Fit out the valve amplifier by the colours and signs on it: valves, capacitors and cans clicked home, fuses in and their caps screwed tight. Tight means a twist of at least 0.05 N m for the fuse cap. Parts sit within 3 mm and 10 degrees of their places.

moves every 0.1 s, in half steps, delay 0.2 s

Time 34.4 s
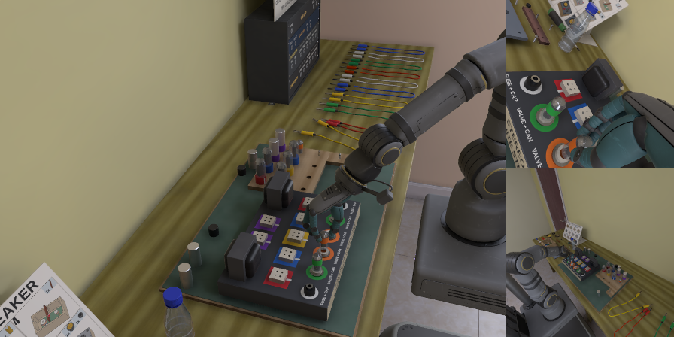C534 R528669440500600495400500491012t512525605i518550606m503551605e621587467

hold
hold
hold
Rt502507498i499494498m500499499
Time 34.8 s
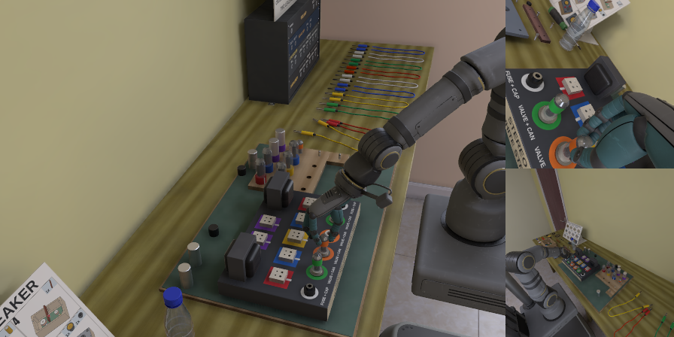C534 R528670440500600495400500492012t512525605i518550606m503551605e619587467

Rt500500501i500499500m500500501
R500498503t500499500i500501500m500501500
Rt500499500i500502500m500502500
R502496501t500499499i500502499m500503499
R500494500t500498500i500503500m500503500
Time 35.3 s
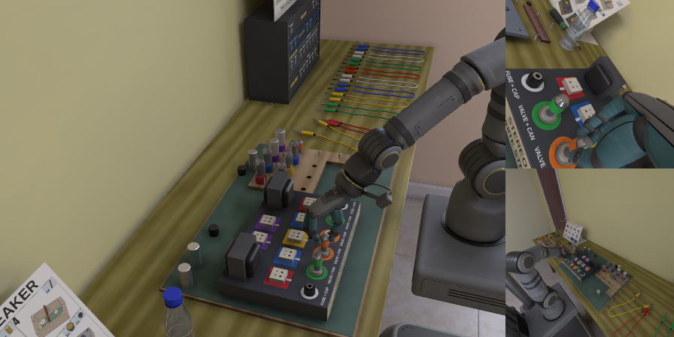C534 R528670440500600495400500492015t512523605i518551607m503551605e619587467

R500480500504500501500t500496500i500504500m500504500
R499470502510500500500t501505499i500494499m500498500
R499472502510500500500t501508499m500496500
Rt501508499
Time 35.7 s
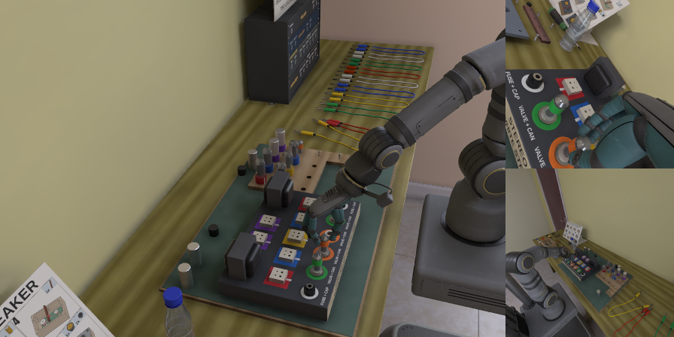C534 R528670439500600495400500492020t512522605i518554606m503555605e620587467

R499494502t500505500m500496500
Rt500503500m500496500
Rt499500500i500499500m501500500
Rt500505499i499496499m500499500
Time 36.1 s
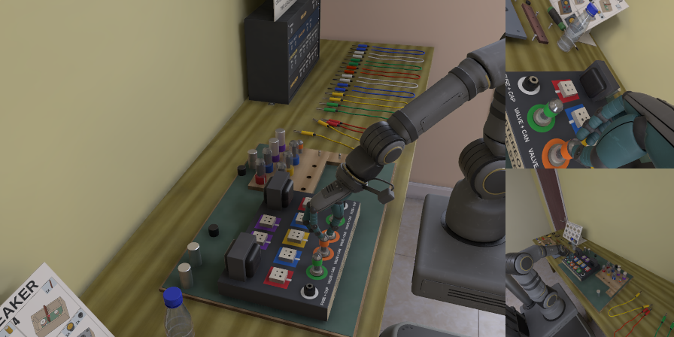C534 R528666440500600500400500492007t513529604i518547605m503550605e621587467

Rt500499500i500501500
Rt500504499i500499499m500498499
Rt500500501i500502501m500498501
R500502500t500504499i500497500m500499500
R502506501t501512495i499492497m500497498
R500514503t500499500i500501500m500499500
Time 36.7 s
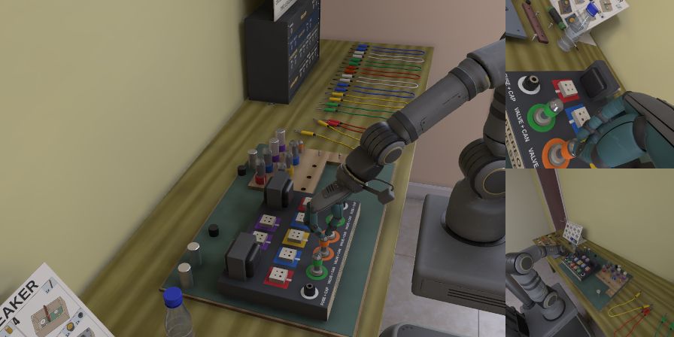C534 R528666440500600500400500492002t513532604i518546605m504548605e621587467

R500518503t500497501
R500526503t500496502m500500501
R500528503i501503501
R500528503t500497502
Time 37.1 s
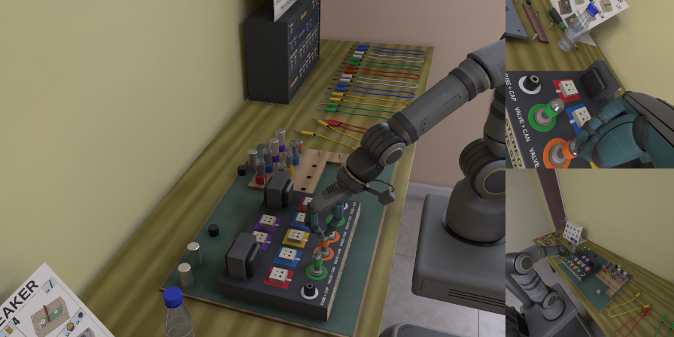C534 R528667439500600500400500492001t513533604i517546605m503548605e621587467

hold
Rm500497499
Rt501497501i499500500
Ri499499500
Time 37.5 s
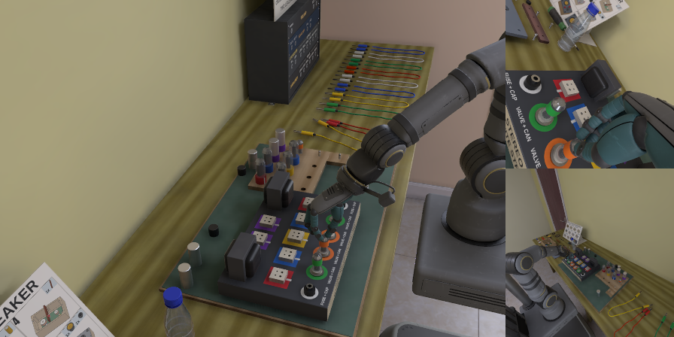C534 R528667439499600500400499491004t512532604i518548606m503549606e620586466

Rm501496499
Rt502494501i500502500m501499499
R499516504501502498500t502487501i500508500m501505499
R501504506t502491501i500502499m501501498
R500486513501500498500t502485501i500506500m500506499
R501470527500498500500t502480501i500507500m500509500
R499462564500496500500t501482500i500508500
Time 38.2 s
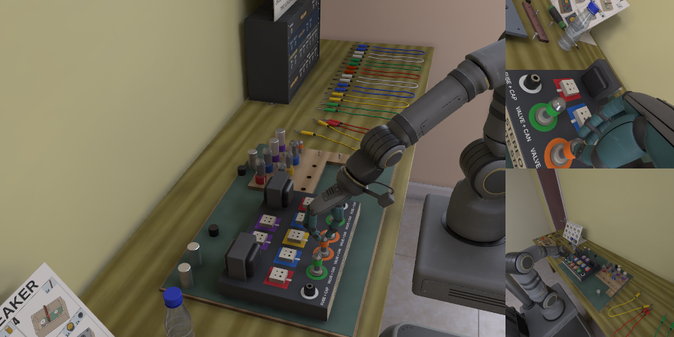C534 R528668440500600500400500492009t513530603i517552605m504551604e621587466

R495464603499494502500t499496500
R494474635500492500500t499504500
R494482651500490500500
R495486657500490500500
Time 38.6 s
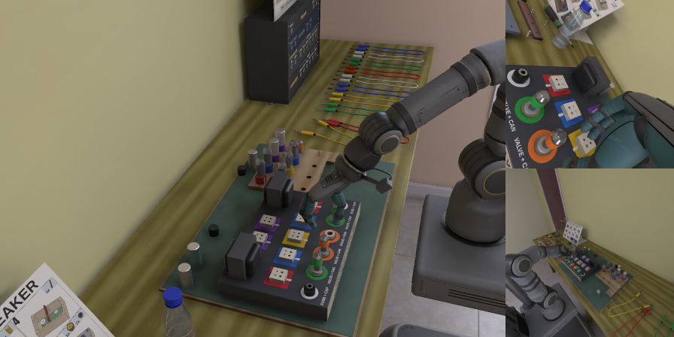C534 R528663447500600500400500490035t514512604i518559605m504560605e624587468

R493490658500488500500t499502500
R495492660500488500500
R494494661500490500500
R494496661502490501500
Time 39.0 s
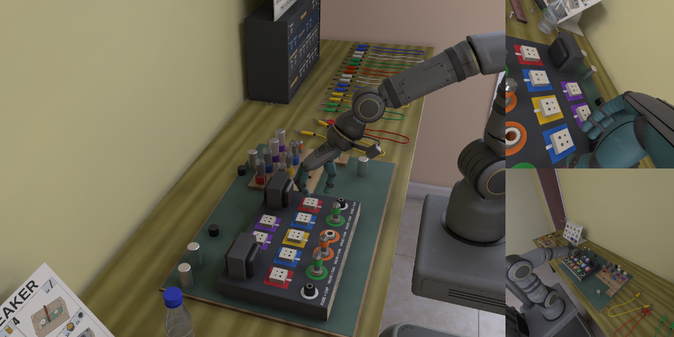C534 R527661470500600500401500485030t513518605i518560605m504560605e625587472

R494496661502490501500
R494498661502490501500
R495496660502490501500
R495498660502490501500
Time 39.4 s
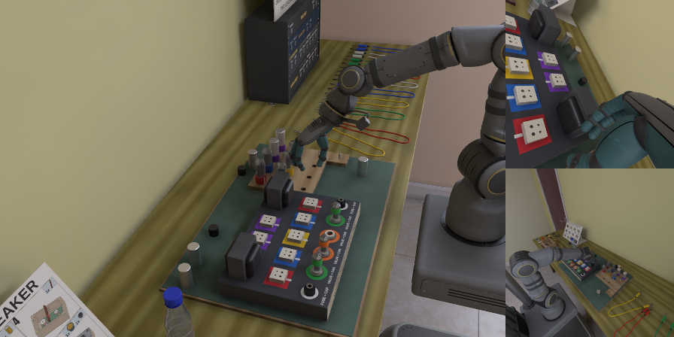C534 R526660498500600499402500479029t513518605i518560605m504560605e614587474

R495500660502490501500e375534529
R495510660503488500500
R495520657503488500500
R494538648502490501500
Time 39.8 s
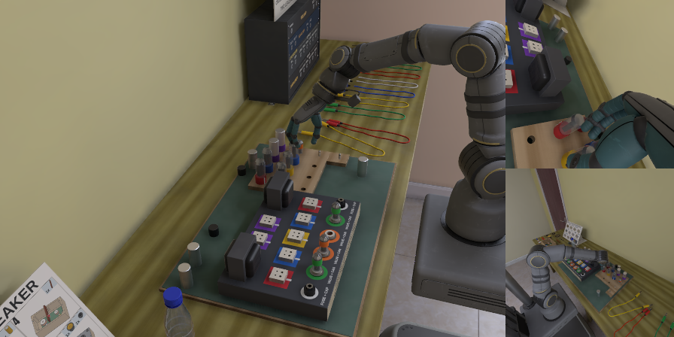C534 R525659520500600499403500475029t513518605i518560605m504560605e601589476

R495556634502490501500
R497568601
R499568567502494501500
R500550534
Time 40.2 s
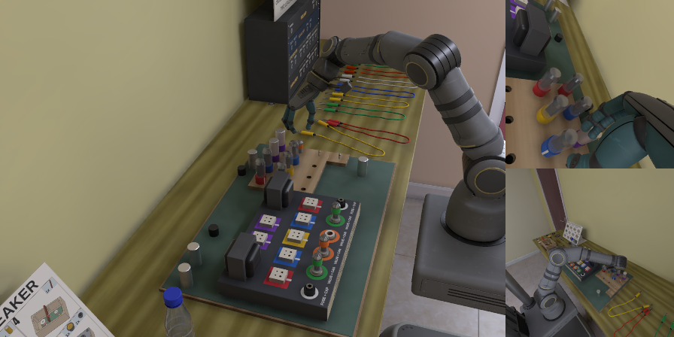C534 R524665546500600500405500468029t513518605i518560605m504560605e581602491

hold
R501510506
R499502502500500500500
R500500500
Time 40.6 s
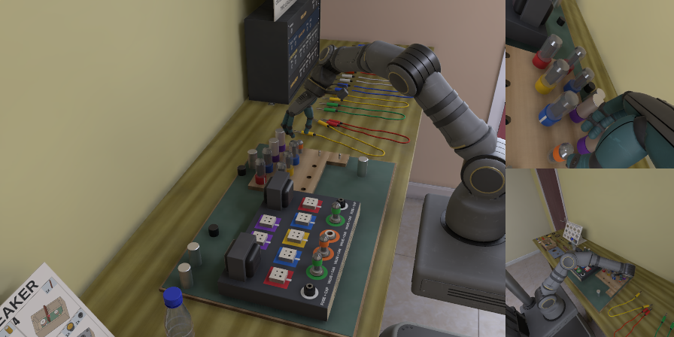C534 R524673552500600500406500467029t513518605i518560605m504560605e579606495

hold
hold
hold
hold
R501498498
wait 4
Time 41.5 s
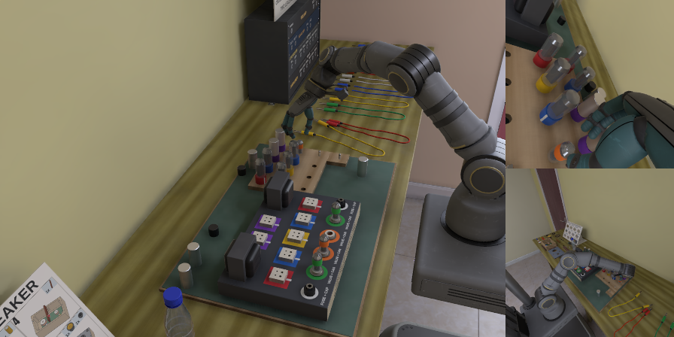C534 R524673552500600500406500467029t513518605i518560605m504560605e579606495

R500516500
R500530500t500503500i500498500m500498500
R501544498t500505500i500496500m500496500
R501546498t500505500i500496500
R501534498t500505500i500496500m500496500
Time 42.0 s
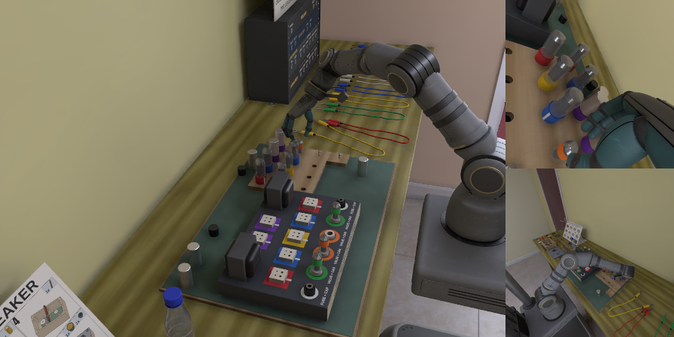C534 R524676552500600500406500467026t513520605i518558605m504559605e579607496

Rt500504500i500496500m499496500
R500506500t500504500i500496500m499496500
Rt500504500i500495500m500496500
Rt500499500i500497500m500496500
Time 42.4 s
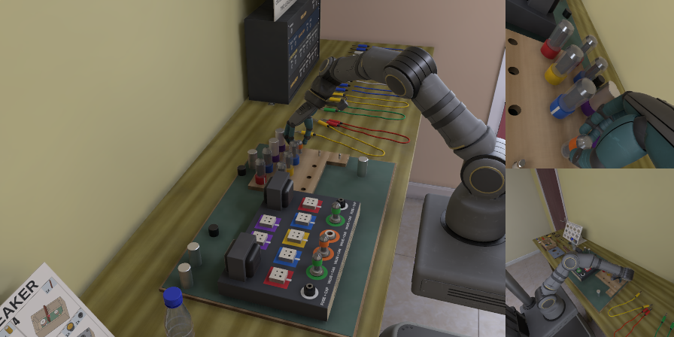C534 R524680551500600500406500467017t513525605i517554605m503555605e578608496

Ri500501500m500498500
Rt500506499i500498499m500500499
Rt501511497i500495498m500500499
R502498501t501509498i500496499
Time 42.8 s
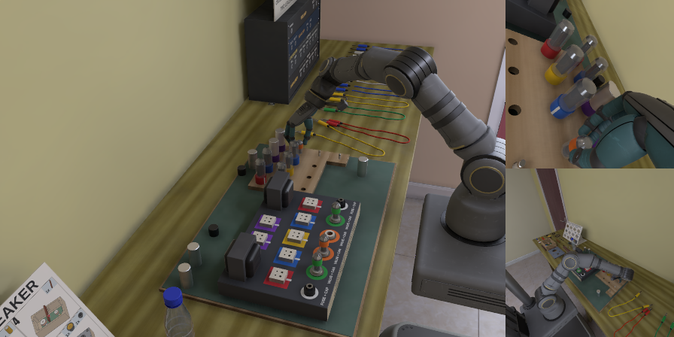C534 R524680551500600500406500467016t513524605i518553605m503552605e578608496

R500480500i500495499m500498500e498498493
R501456498t500507498
R500420490i499494498m500497499
R501394477t500508498
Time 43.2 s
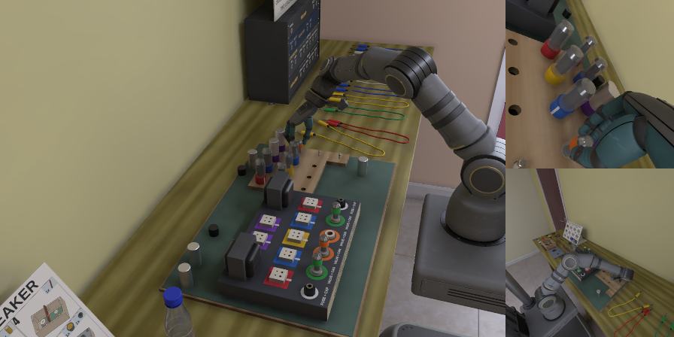C534 R524678552500600500406500467013t513527604i518553605m503553605e578607495

R503380459t501508498
R505380437
R509394411
R511416390t501510497i500494498m501497499
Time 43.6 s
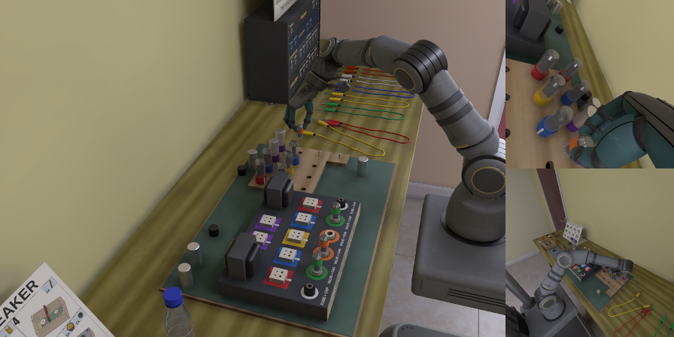C534 R524664548500600500406500467013t513526605i517552605m503552605e581603492

R511446371t501511497i500493498
R513470362
R513488355
R513496352
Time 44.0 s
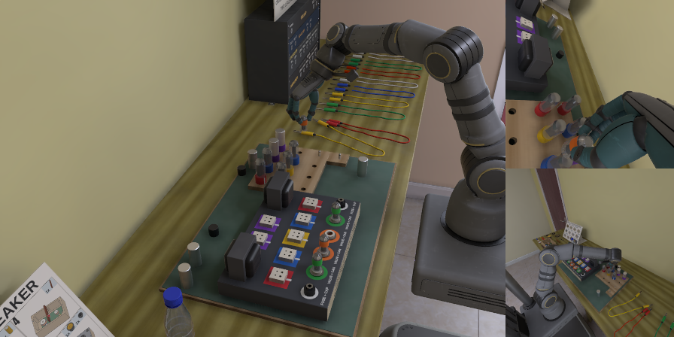C534 R526651531500600501406500467013t513527604i518552605m504553605e593593481

R513500352
R513500352
R513502352
R513504352
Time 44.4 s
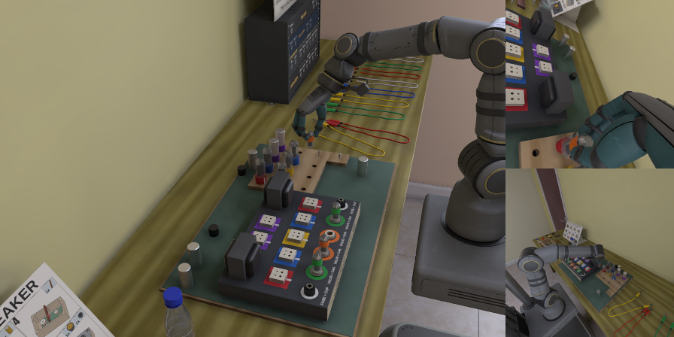C534 R528650505500600500406500467013t513527604i518552605m504553605e616587475

R512508354
R513514355
R512524357
R512534360
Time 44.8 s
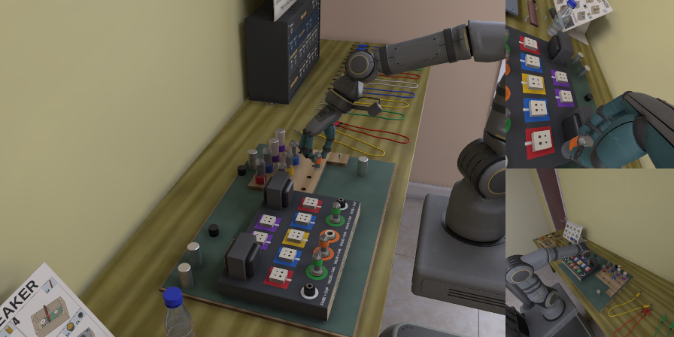C534 R530651484500600501406500467013t513527604i518552605m504553605e626587475

R512548367
R510560381
R509566411
R506564445
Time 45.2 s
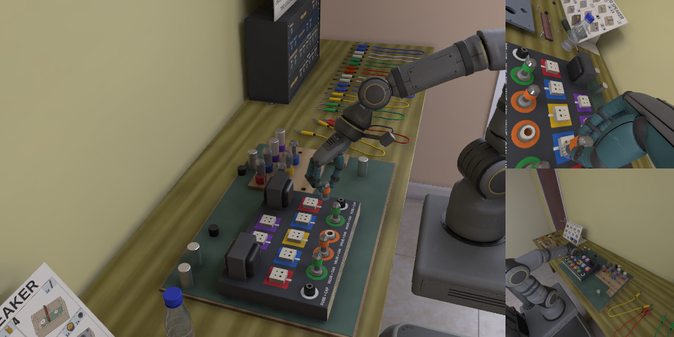C534 R532657462500600501406500467013t513527604i518552605m504553605e631588473

R505546473
hold
hold
R499502502
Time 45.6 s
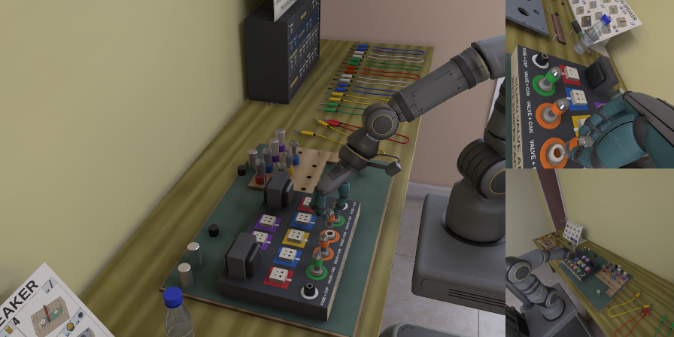C534 R533666453500600500406500467013t513527604i518552605m504553605e628587472

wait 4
R497500503
hold
hold
hold
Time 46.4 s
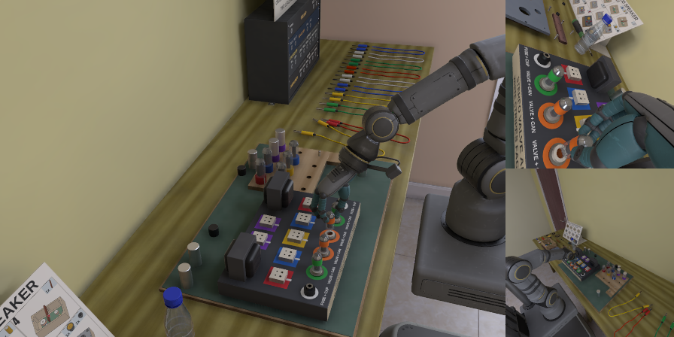C534 R533667453500600500406500467013t513527604i518552605m504553605e627587472

hold
R502502501500500503500
R504508501
R504512501
R502514501
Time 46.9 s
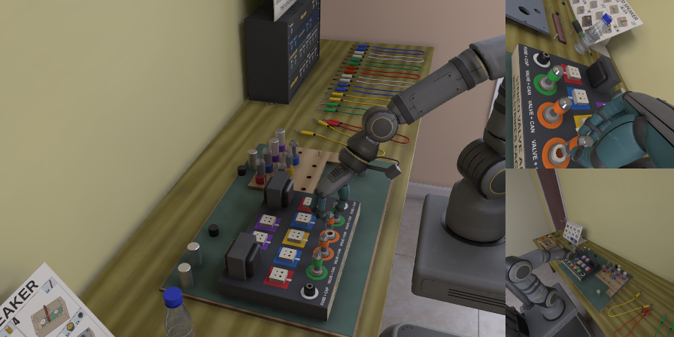C534 R533667453499600500406499467013t513527604i518552605m504553605e627587472

R499516502
R499516502
R502514501
hold
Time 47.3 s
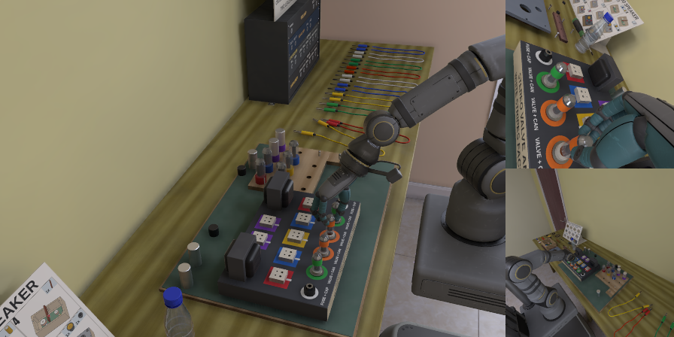C534 R533669453499600500406499467013t513527604i518552605m504553605e627587472

hold
R499500502
hold
hold
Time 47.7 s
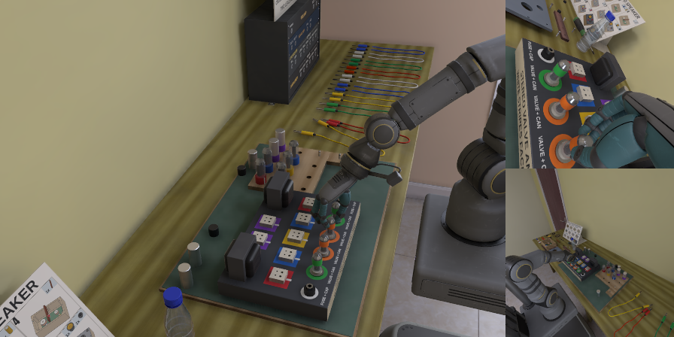C534 R533670453498600500406499467013t513527604i518552605m504553605e626587472

Rt501508498i500495499m500497499
R499498502t500503500i500498500m500499500
Rt500499500i500501500m500501500
R499496502t500499500i500501500m500502500
Rt500498500i500502500m500502500
R499494502i500502500m500502500
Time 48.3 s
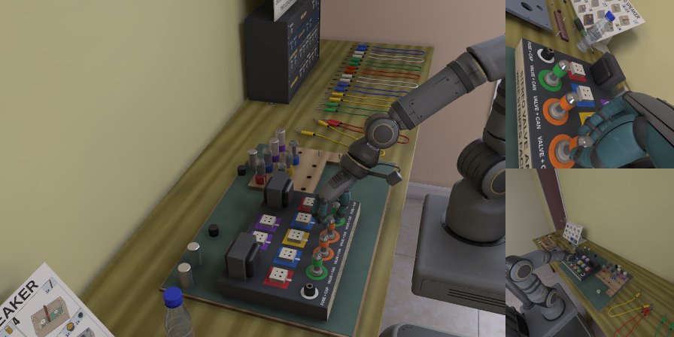C534 R533670453499600500406499467014t513526605i518553606m504553605e626587472

R499482502t500498500m500502500
R497470503500500497500t500505500i500496500m500497500
R496472502t500507500i500494500m500495500
Ri500494500
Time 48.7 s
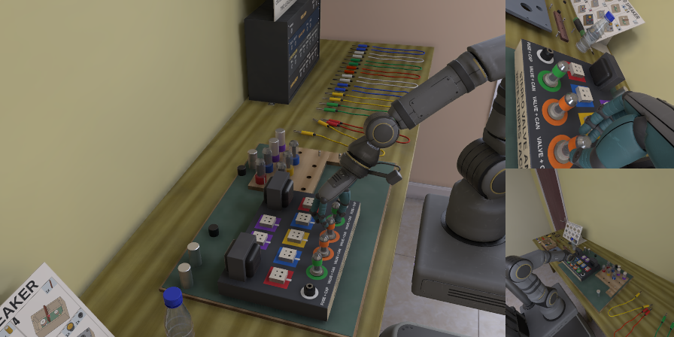C534 R533669453499600500406499467019t513524605i518555606m504556605e627587472

R499494502i500495500m500495500
Rt500503499i500497499m500499500
Rt501507497i499495498m500498499
Rt500501500i500499500m500498500
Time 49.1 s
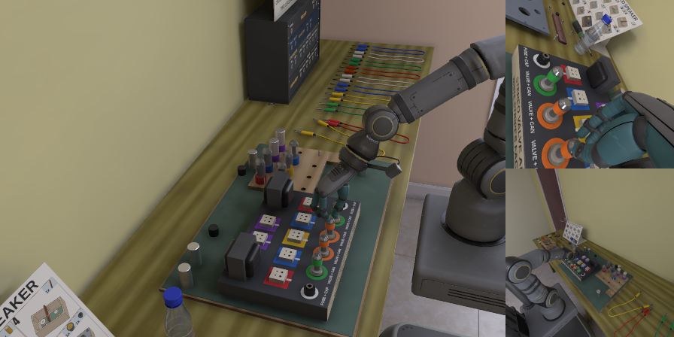C534 R533666453500600500406500467007t513530605i518549606m504551605e628587472

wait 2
R499504502m500499500
R499510502
R499516502
R499518502
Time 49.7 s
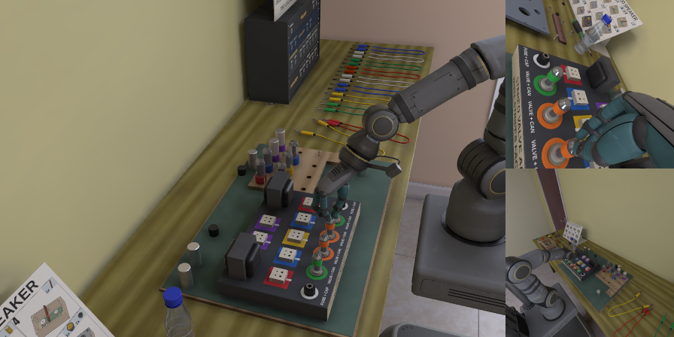C534 R533666453500600500406500467003t513532605i518547606m504548605e628587472

R500524500
R502528501
R502528501
Rm500498500
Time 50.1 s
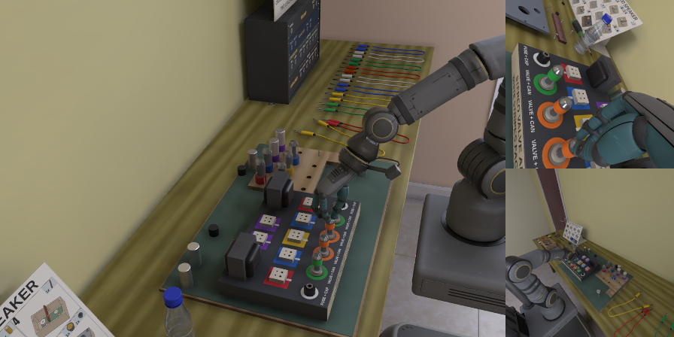C534 R533667453499600500406499467003t513532605i518547606m504548605e627587472

Rt500500499
Rt500501499i499500499m500497499
R500524500
Rm500497498
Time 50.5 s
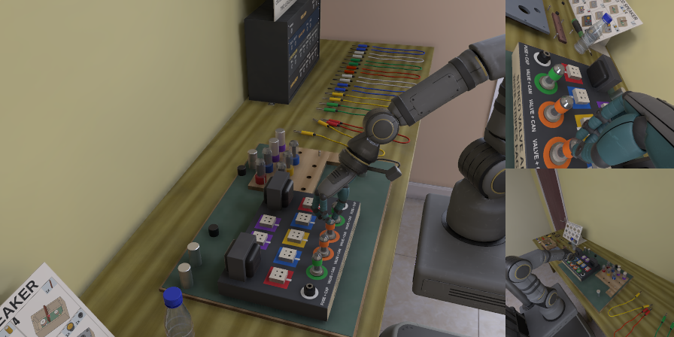C534 R533668453499600500406499467006t513530605i518547606m503549606e626587472

R502520501t500498500i500505500m500501499
R502512501t500492500i500512500m500508499
R500502503t500495500i500508500m500505498
R495480506t500489501i500512500m500510499
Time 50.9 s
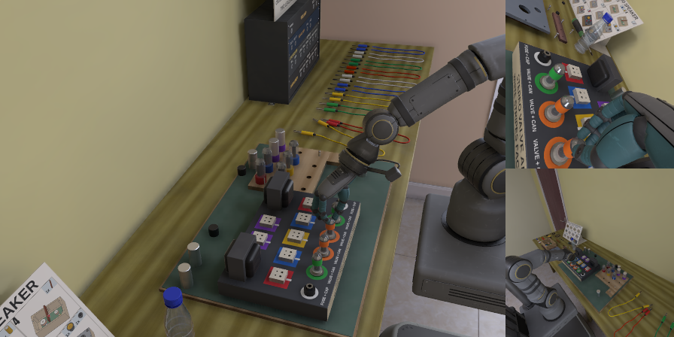C534 R533669453500600500406500467010t513528604i518551604m503550605e626587472

R490458515500504500500t500487500i500509500m500510500
R475450546500512500500t500490500i500506500m500508501
R455454579500520500500t500496500i500502501
R438466609500524500500
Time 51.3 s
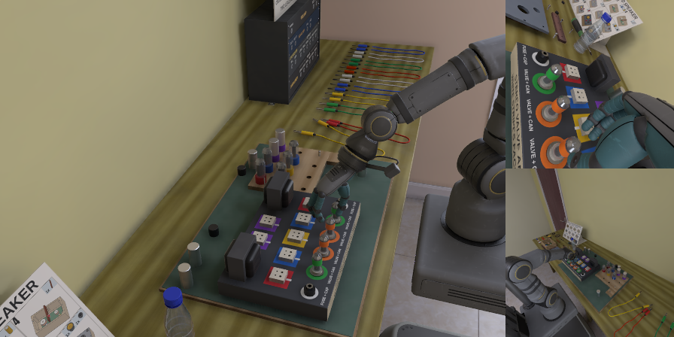C534 R532666454500600500405500467032t513517604i518562605m503560604e627587472

R428476625500528500500t500502500
R426486631500528500500
R426492633500530500500t500501500
R425496635500530500500
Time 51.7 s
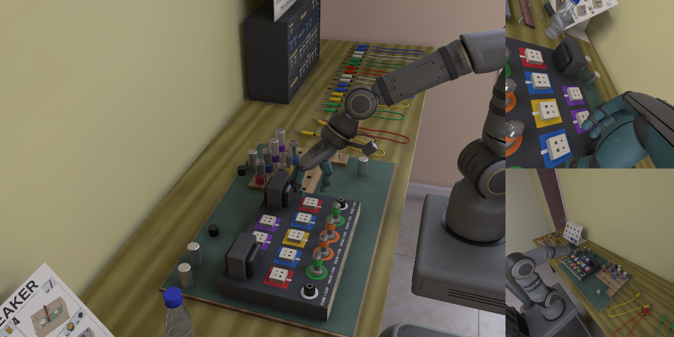C534 R523660470500600500402500480035t513515604i517563606m503563605e622587472

R425500635500530500500
R425504635502530501500
R426510633502530501500
R426514631502528501500
